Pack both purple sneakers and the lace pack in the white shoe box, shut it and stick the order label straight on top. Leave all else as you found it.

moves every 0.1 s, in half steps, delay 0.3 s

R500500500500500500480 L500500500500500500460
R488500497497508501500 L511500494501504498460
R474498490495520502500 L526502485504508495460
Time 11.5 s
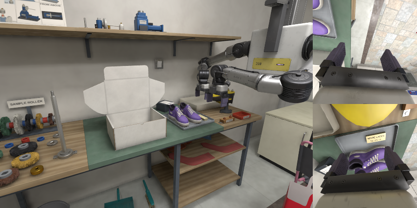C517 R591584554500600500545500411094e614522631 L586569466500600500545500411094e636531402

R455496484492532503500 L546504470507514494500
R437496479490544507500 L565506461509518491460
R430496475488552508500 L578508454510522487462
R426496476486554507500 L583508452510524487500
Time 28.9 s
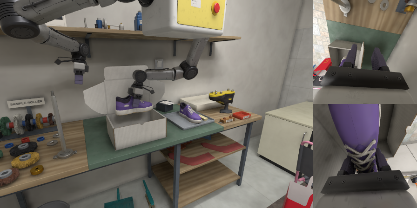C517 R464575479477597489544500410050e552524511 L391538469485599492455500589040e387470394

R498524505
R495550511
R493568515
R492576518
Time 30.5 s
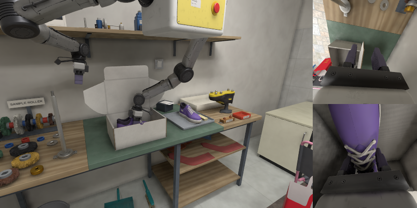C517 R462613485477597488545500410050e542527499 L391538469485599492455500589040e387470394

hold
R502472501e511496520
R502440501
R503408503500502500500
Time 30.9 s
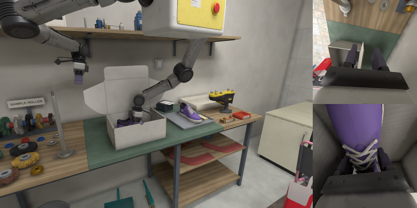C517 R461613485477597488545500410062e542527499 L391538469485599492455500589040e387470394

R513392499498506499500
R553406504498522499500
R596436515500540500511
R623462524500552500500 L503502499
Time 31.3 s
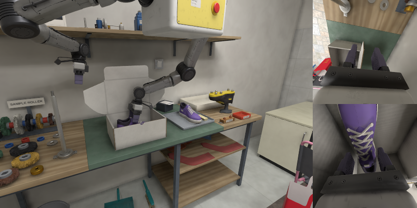C517 R462598485477597489544500410062e547526505 L391538469485599492455500589040e387470394

R625474534500554500500
R620482549500552500500
R618490559500550500500e621476508
R617498566498550499500
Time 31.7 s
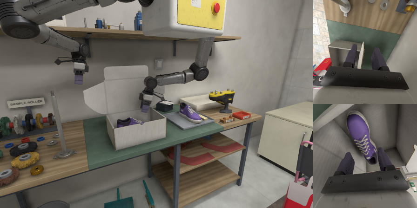C517 R482585489474597496515500401062e569527510 L391538468485599492455500589040e387470394

R617502567500548500500
R618510564500548500500
R618514559500546500500
R618518559501546498500
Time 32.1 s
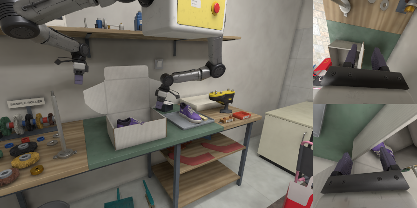C517 R508583501475597505478499403073e595522511 L390538469485599492455500589040e387470394

R618518559501546498500
R616518558500546500500e572442499
R616518558500546500500
R615516562500544500500
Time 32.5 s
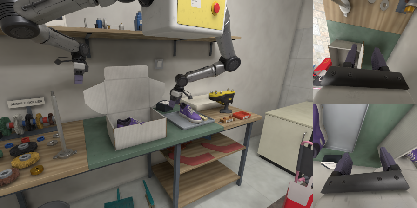C517 R534586515479597514445500416073e617512510 L390538469485599492455500589040e387470394

R608514557500542500500
R587510545500534500500
R559508531501524498500
R528504515501512498500
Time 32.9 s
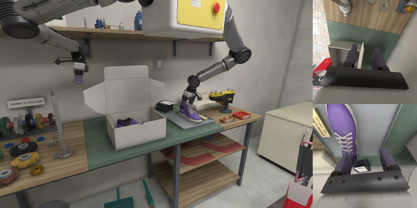C517 R559590527484597520421500439073e631500509 L390538468485599492455500589040e387470394

R509502504
hold
hold
hold
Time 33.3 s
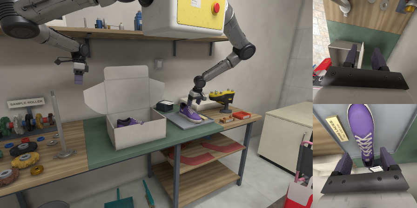C517 R570591533488597522412500452073e636494509 L390538468485599492455500589040e387470394

R493522510
R488544521
R483556528
R482560529
R484560532
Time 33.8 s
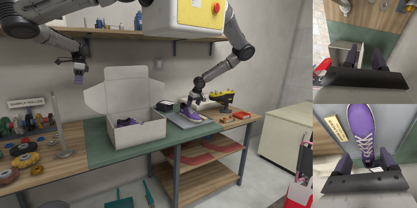C517 R569594535488597523412500452073e635495509 L391538469485599492455500589040e387470394

R485556528
R488544521
R495532511
R498516504
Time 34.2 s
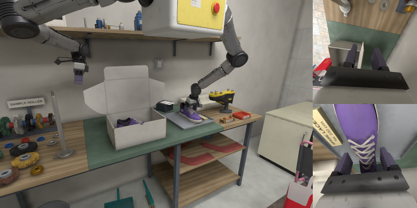C517 R565607541488597522412500452073e627505508 L390538468485599492455500589040e387470394

hold
hold
R502500501500500500460
R502500501500500500460
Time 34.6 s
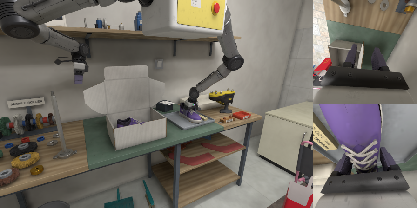C517 R564613543488597522412500452073e621510508 L390538468485599492455500589040e387470394

R500500500500500500460
R500500500502500501460
R500502500500500500460
R500502500500500500490
R500500500500500500490
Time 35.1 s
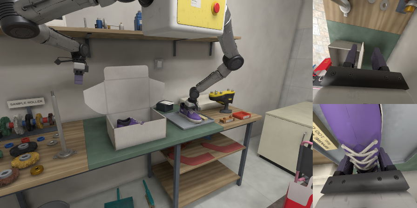C517 R564613543488597522412500452060e621510508 L390538468485599492455500589040e387470394

R500500500500500500490
R500500500500500500490
R500500500500500500490
R500500500500500500490
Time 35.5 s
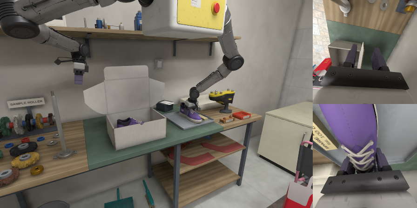C517 R564613543488597523412500452052e621510508 L390538468485599492455500589040e387470394

hold
hold
hold
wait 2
R500472500e514480513
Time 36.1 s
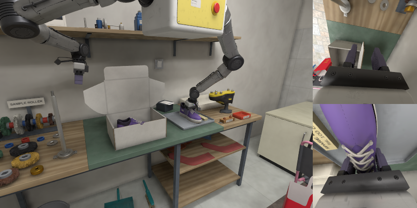C517 R564613543488597523412500452050e621510508 L390538468485599492455500589040e387470394

R497442497500498500500
R492418479500490500500
R479410449500480500500
R461426417500470500500
R444446399499460502500
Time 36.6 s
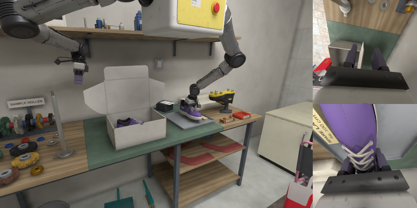C517 R564605543488597523413500450051e624506510 L390538469485599492455500589040e387470394

R431456395499454502500
R424454400500454500500
R415452410500456500500
R408450417500456500500e454540506
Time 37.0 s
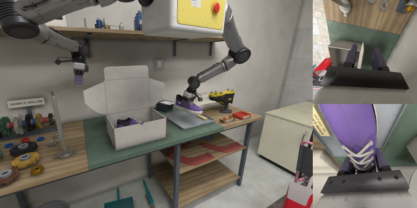C517 R554590524482597519428500430050e631500510 L390538468485599492455500589040e387470394

R402452426500456500500
R395454431500454500500
R390464431498454499500
R387472434497454501500
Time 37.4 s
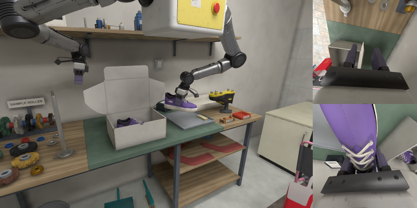C517 R536580505477597512456501410050e624506509 L391538468485599492455500589040e387470394

R384482435499454502500
R384490435500454500500
R385498433500454500500e373536496
R387502434500456500500e373526494
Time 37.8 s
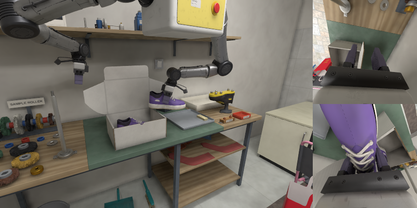C517 R512572490474597503489500401050e605519510 L390538468485599492455500589040e387470394

R391506434500456500500e374518488
R399510437500458500500
R419510451499468502500
R443508466499478502500
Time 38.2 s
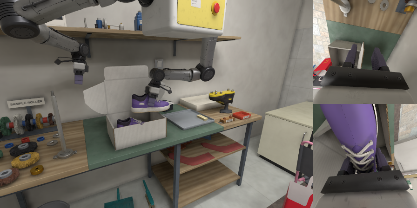C517 R487573476475597494523500403050e578527508 L390538469485599492455500589040e387470394

R472504483500488500500
hold
hold
hold
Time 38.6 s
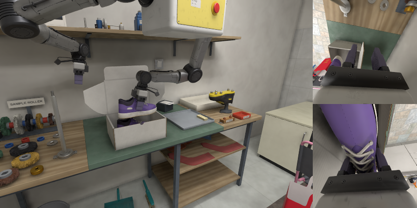C517 R471575466477597489545500410050e557528505 L390538468485599492455500589040e387470394

hold
hold
R502524501
R501550503
R499568502
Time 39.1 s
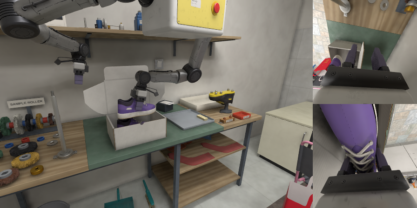C517 R471575466477597489545500411050e556528504 L390538468485599492455500589040e387470394

R499576502
R499582502
R501582503
R499576502
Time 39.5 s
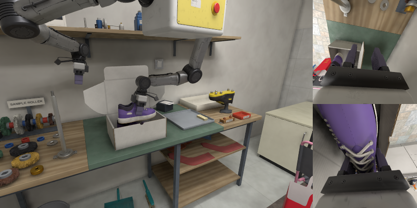C517 R471584466477597488545500411050e556529502 L391538468485599492455500589040e387470394

R501566503
R499550502
R499536502
R500526500
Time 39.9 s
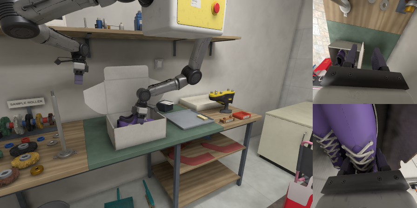C517 R471602467477597488545500411050e554531497 L390538468485599492455500589040e387470394

R500522500500500500512
R502512501
R500502500
hold
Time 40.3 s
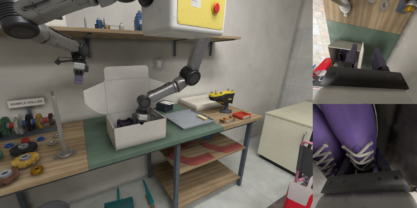C517 R470612467477597488545500411050e551531494 L390538468485599492455500589040e387470394

hold
hold
hold
hold
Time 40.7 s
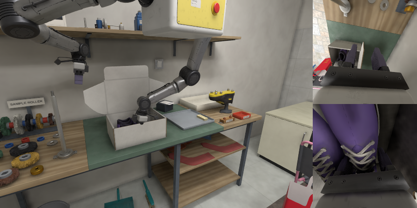C517 R470613467477597488545500411062e551531493 L390538468485599492455500589040e387470394

hold
R500474500
R500444500
R501412503e523492537
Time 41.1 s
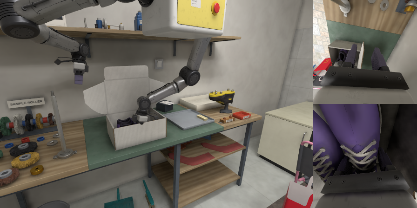C517 R471613467477597488545500411062e551531493 L390538468485599492455500589040e387470394

R508396506500504500500e529490543
R540406524499516497500
R577430543498530495491
R603454555497538492500
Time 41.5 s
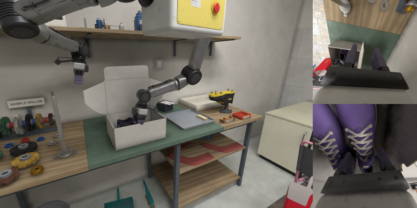C517 R471599467477597489544500410062e554531497 L390538468485599492455500589040e387470394

R609472560497542492500
R610486562497544492500
R612494563497544492500
R614502564498542490500
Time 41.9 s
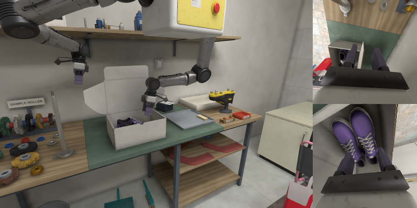C517 R487585476478597492523497403062e571529505 L391538469485599492455500589040e387470394

R612508563499540493500
R610512562499540493500
R613516561497538492500
R610516562497538492500e583444515
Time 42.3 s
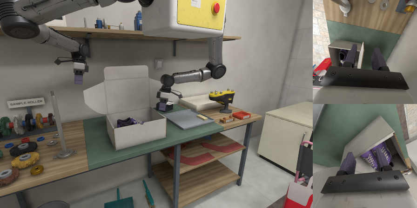C517 R512584490483598496491495401053e595523508 L390538469485599492455500589040e387470394

R610518562499538493500e574440516
R610518562499540493500
R611518560497538492500
R608516561499538493500
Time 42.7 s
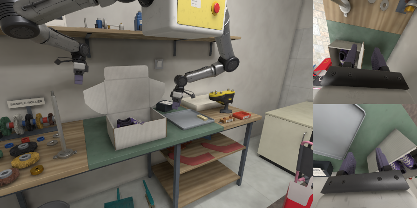C517 R536587503487599499462494408053e615513510 L390538468485599492455500589040e387470394

R610516562499538493500
R609518560499538493500
R608516561499538493500
R607516561498536495500
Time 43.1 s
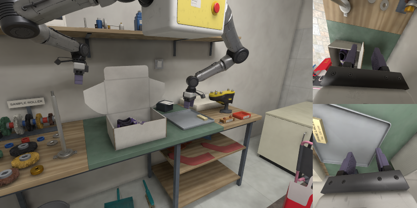C517 R560591517492600501437496423053e629499513 L390538469485599492455500589040e387470394

R601514558498534495500
R581510545498528495500
R552506530498518495500
R527504514499510497500
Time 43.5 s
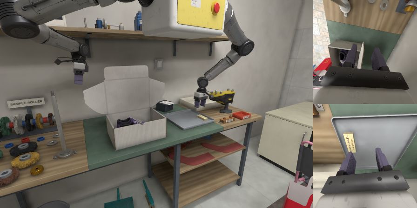C517 R583594530497600501418498443053e636488515 L390538468485599492455500589040e387470394

R509502504
hold
hold
hold
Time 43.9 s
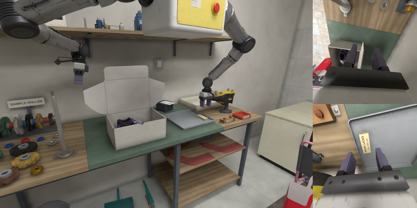C517 R593595535500600500411500454053e638484516 L390538468485599492455500589040e387470394

R500526500
R500552500
R497570497
R501576498
R503576499
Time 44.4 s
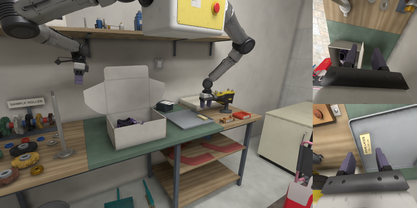C517 R594599536500600500411500454053e638486516 L391538469485599492455500589040e387470394

R500566500
R500550500
R500534500
R502518501
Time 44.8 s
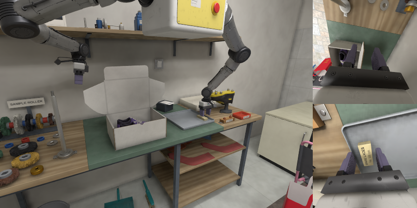C517 R594615535500600499411500454053e631499511 L390538468485599492455500589040e387470394

hold
hold
R501500498500500500496
hold
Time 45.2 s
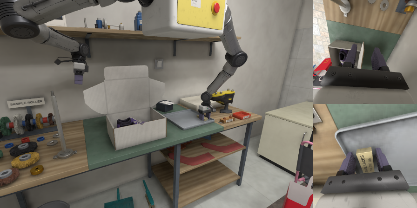C517 R594622535500600500411500454053e626505509 L390538468485599492455500589040e387470394

hold
hold
R500500500500500500496
R500500500500500500496
R500500500500500500496
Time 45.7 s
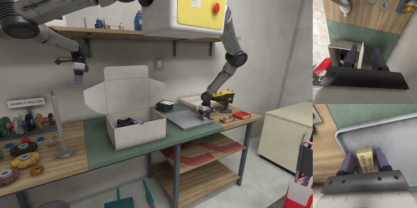C517 R594622535500600500411500454051e626505509 L390538468485599492455500589040e387470394

R500500500500500500496
R500500500500500500496
R500500500500500500496
R500500500500500500496
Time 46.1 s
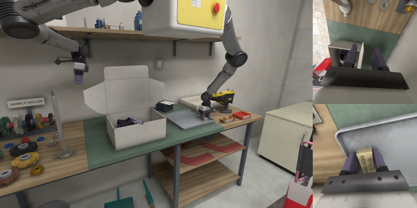C517 R594622535500600500411500454043e626505509 L390538468485599492455500589040e387470394

R500500500500500500496
R500500500500500500496
hold
R500500500500500500496
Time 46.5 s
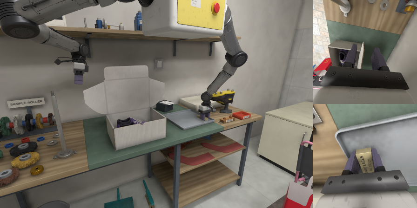C517 R594622535500600500411500454035e626505509 L390538468485599492455500589040e387470394

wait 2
R500472500
R495442498500498500500
R468426488502488501500
R434426471501476503500e521462521
